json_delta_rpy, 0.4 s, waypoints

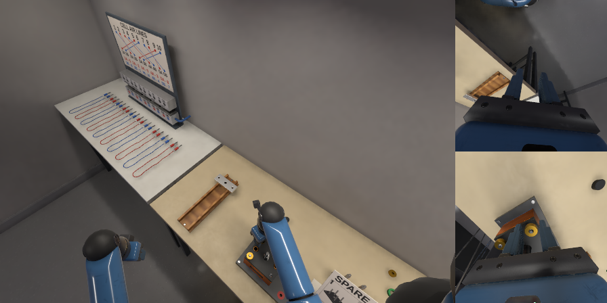R 387 -173 930, 1 0 -100, 39 -92 0, 34. L 360 274 1001, 18 -3 -98, 11 99 -1, 34. Base. Camera 109 -9 1765, 67 -7 -74, -11 -99 0

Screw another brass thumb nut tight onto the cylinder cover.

{"right": {"position": {"x": 0.2, "y": 0.0, "z": 0.2}, "rotation": {"roll": 0.0, "pitch": 0.0, "yaw": 35.1}}, "left": {"position": {"x": 0.1, "y": 0.0, "z": 0.0}}, "base": {"forward": 0.0, "left": -0.1, "turn_left": 0.0}}
